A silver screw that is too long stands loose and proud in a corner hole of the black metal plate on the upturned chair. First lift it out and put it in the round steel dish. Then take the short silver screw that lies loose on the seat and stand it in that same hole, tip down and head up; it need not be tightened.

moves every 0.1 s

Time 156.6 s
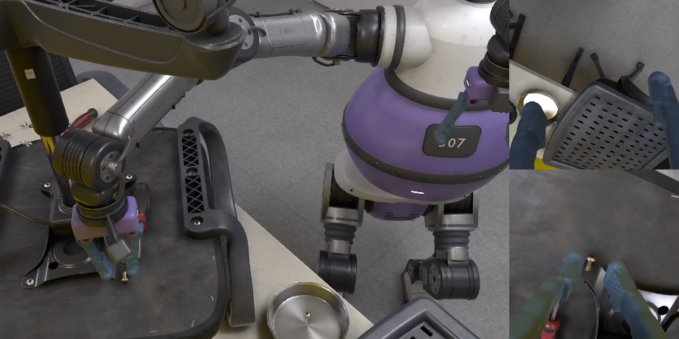C545 R449670364502599490402500480022e486614440 L591642412500600500600500496100e670588426

hold
hold
R501505499
R501510499
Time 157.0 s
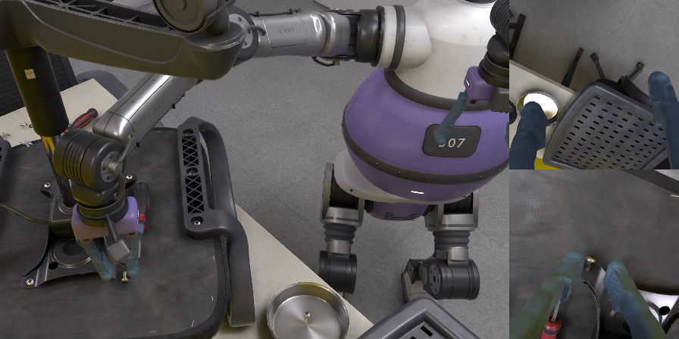C545 R449671364502599490402500480022e486614440 L591642412500600500600500496100e670588426

R501514499
R501514499
R501512499
R501508500
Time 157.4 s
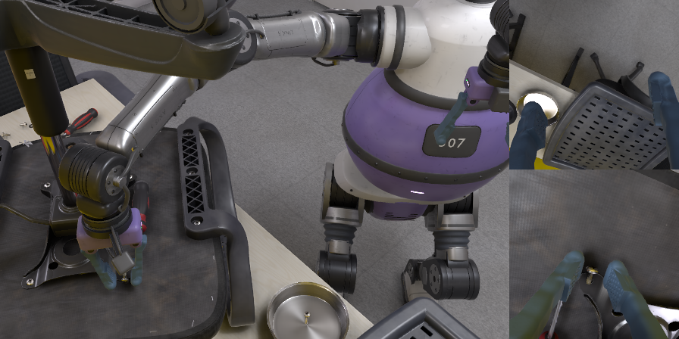C545 R450677364502599490402500480022e485616440 L591642412500600500600500496100e670588426

R500504500e497504502
hold
hold
hold
R500500500500500500478
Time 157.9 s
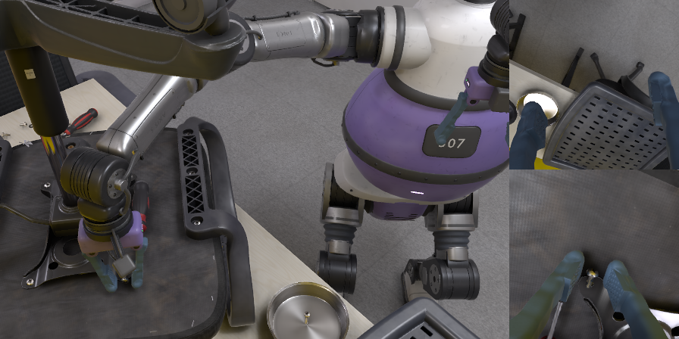C545 R450678364502599490402500480022e485617441 L591642412500600500600500496100e670589426

hold
hold
hold
hold
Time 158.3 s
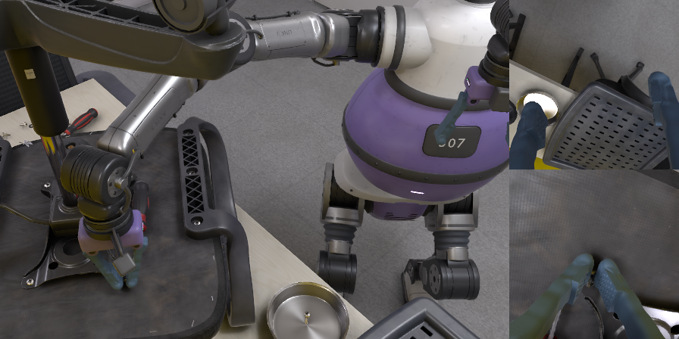C545 R450677364502599489402500480000e485617441 L591642412500600500600500496100e670588426

hold
R499504500
hold
hold
hold
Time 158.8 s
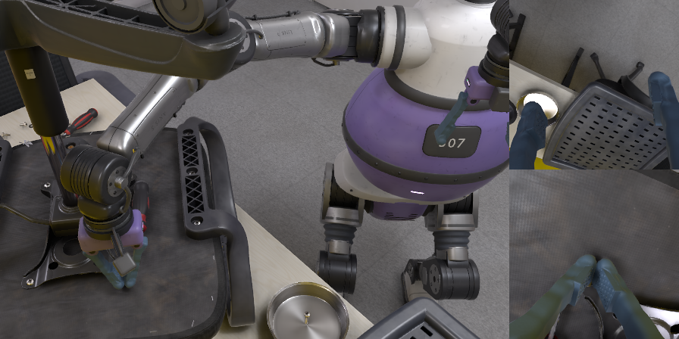C545 R450677364502599489402500480000e485617441 L591642412500600500600500496100e670589426

R499504500500500500510
hold
hold
hold
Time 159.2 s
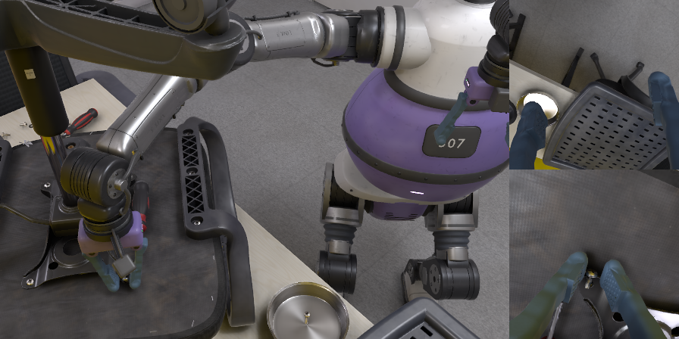C545 R450678364502599489402500480016e484617441 L591642412500600500600500496100e670589426

R500501500
R500503499
R500504499
hold
hold
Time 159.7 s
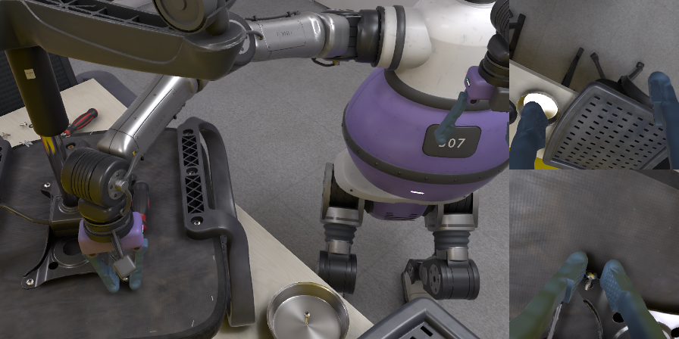C545 R450678363502599489402499480016e485617441 L591642412500600500600500496100e670588426

R500503500502500501500
R500503501503500503500
R500502503504500506500
R500501504505500508500
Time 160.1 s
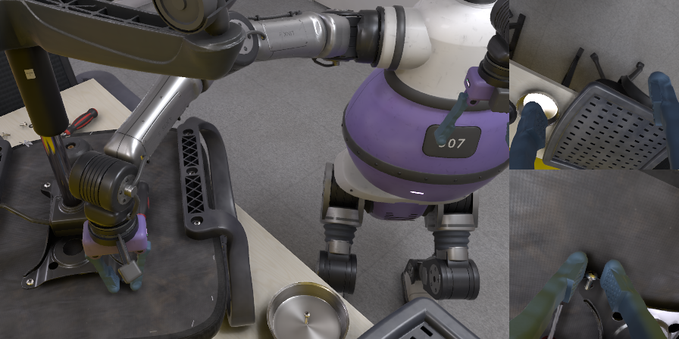C545 R450678363495600493402494480016e486616440 L591642412500600500600500496100e670589426

R500501504505500507500
R500501503503500505500
R500502502502500502500
R500503501
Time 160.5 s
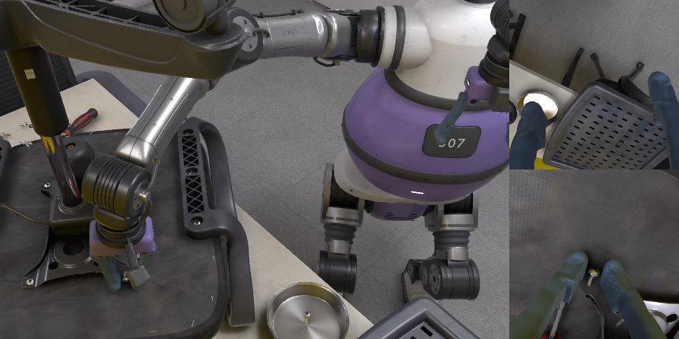C545 R450679364489599498403488479016e488614439 L591642412500600500600500496100e670589426

hold
R500503500500500500492
hold
hold
hold
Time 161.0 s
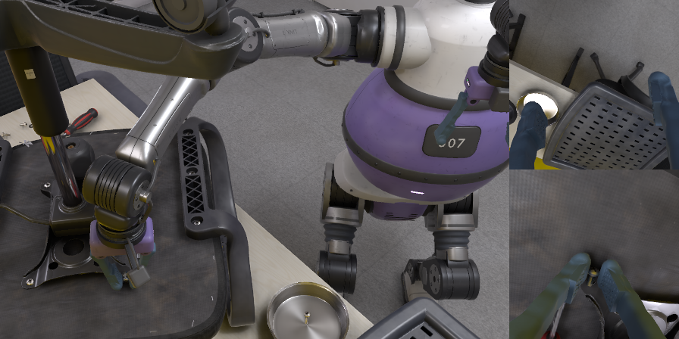C545 R450679365488599498403488479010e488614439 L591642412500600500600500496100e670589426

hold
R500502500500500500497
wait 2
R500500500
R500497499
R503493496
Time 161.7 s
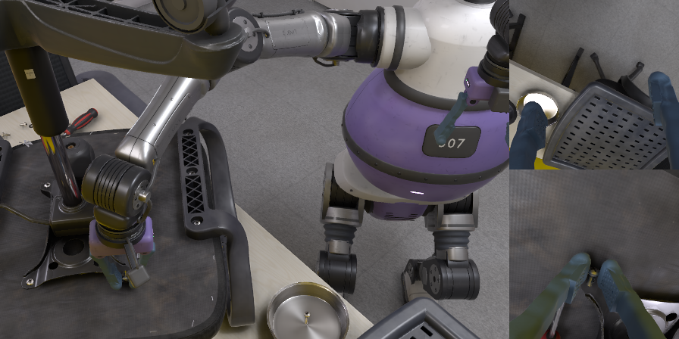C545 R450678364488599498403488479010e488614439 L591642412500600500600500496100e670589426

R506490494
R506493494
R505497496
R502499497
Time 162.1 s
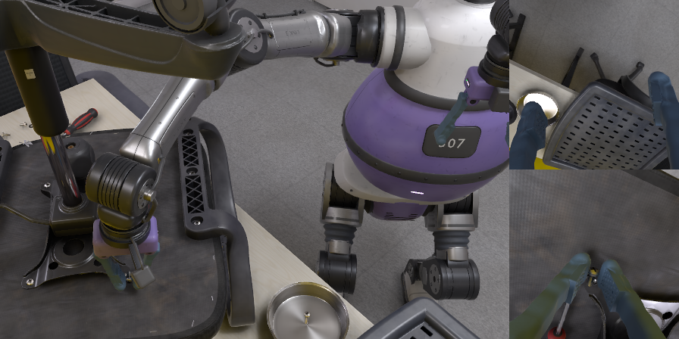C545 R453675362488599498403488479010e490614437 L591642412500600500600500496100e670589426

R501499498
hold
hold
hold
R501500501500502499500
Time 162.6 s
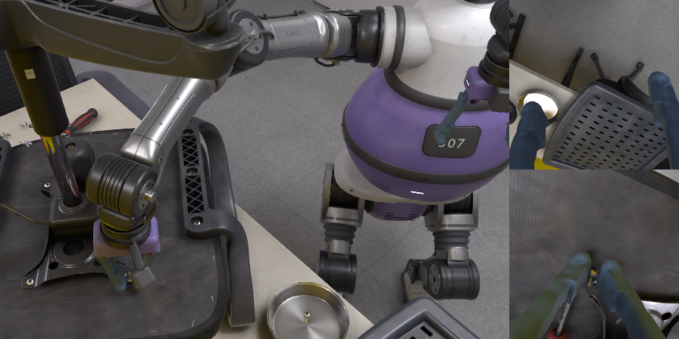C545 R453675362488599498403488479010e490614437 L591642412500600500600500496100e670589426

R503500501500504499500
R505500502499507499500
R508500502499510498500
R511499503499513497500
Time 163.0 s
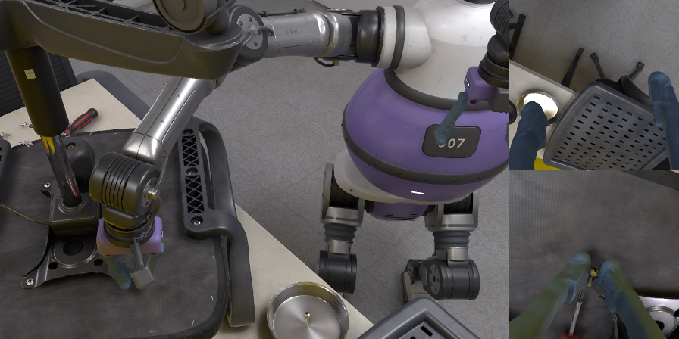C545 R455675363490600498401490490010e490612438 L591642412500600500600500496100e670589426

R513500503499515497500
R514500503499517497500
R514499503499517497500
R514499503499517497500
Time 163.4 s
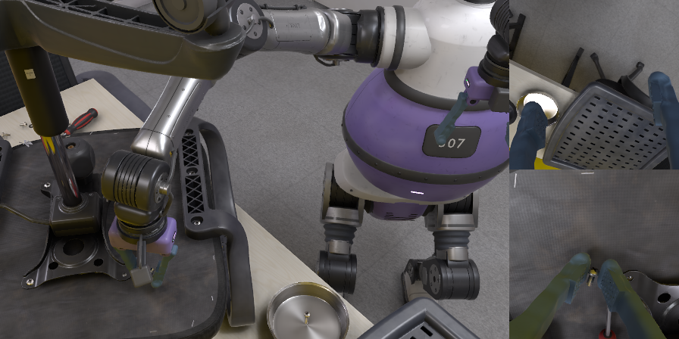C545 R460675364494600498401494511010e490608440 L591642412500600500600500496100e670589426

R513500503499517497500
R511501503499514497500
R508502502499511497500
R505503501499507498500
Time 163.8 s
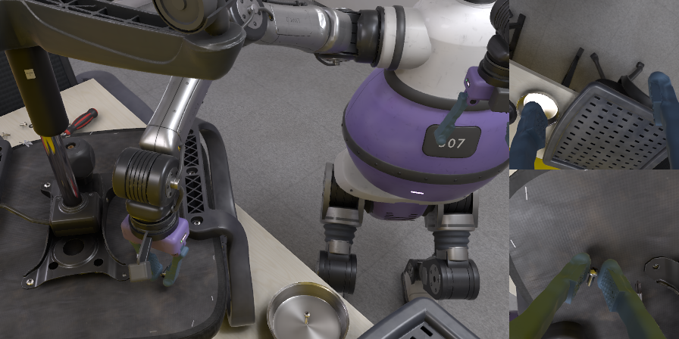C545 R466676366498600497407500536010e489606442 L591642412500600500600500496100e670589426

R504505501500504499500
R502507501500502500500
R501508501
R500505500
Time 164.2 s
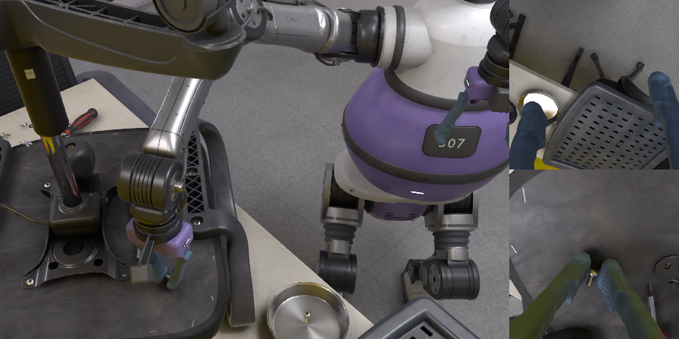C545 R467678366499600497408500539010e489606443 L591642412500600500600500496100e670589426

R500501500500500500506
hold
hold
hold
